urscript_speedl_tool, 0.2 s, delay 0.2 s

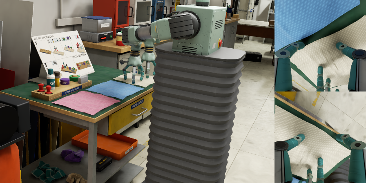R 101 557 2119, 0 100 0, 88 0 -48, 95, tips 0 -56 146, 48 28 146, -48 28 147. L 12 557 1967, 0 100 0, -88 0 48, 96, tips 0 56 147, 48 -28 147, -49 -28 147. Base. Camera 1382, 2 31 95, 100 -6 0

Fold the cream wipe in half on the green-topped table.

speedl(in_tool([0.000, -0.001, 0.024, 0.00, 0.00, 0.00]), a=5) # right
rq_move(85) # right
set_thumb([0.000, 0.000, 0.000]) # right
set_index([0.000, 0.000, 0.000]) # right
set_middle([0.000, 0.000, 0.000]) # right
speedl(in_tool([0.000, 0.001, 0.028, 0.00, 0.00, 0.00]), a=5) # left
rq_move(83) # left
set_thumb([0.000, 0.000, 0.000]) # left
set_index([0.000, 0.000, 0.000]) # left
set_middle([0.000, 0.000, 0.000]) # left
set_base([0.000, 0.000, 0.00])
